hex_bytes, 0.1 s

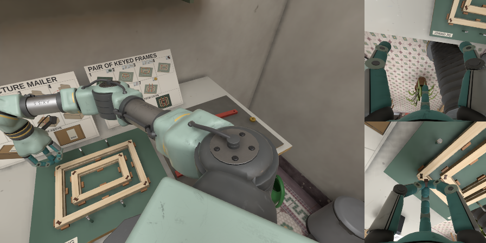R -455 520 335, 2 100 4, 71 1 -70, 2, tips 0 -8 146, 10 7 147, -6 3 146. L -414 339 13, 0 100 0, 42 0 91, 142, tips 0 82 147, 71 -41 147, -71 -41 147. Base. Head -65 44. Camera 618, 0 70 72, 100 -1 0

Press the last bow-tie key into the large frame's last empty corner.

7F37F880B800800800FFF800800800800800800800800800800800800800800800000800800800800800800800800800800800800800800
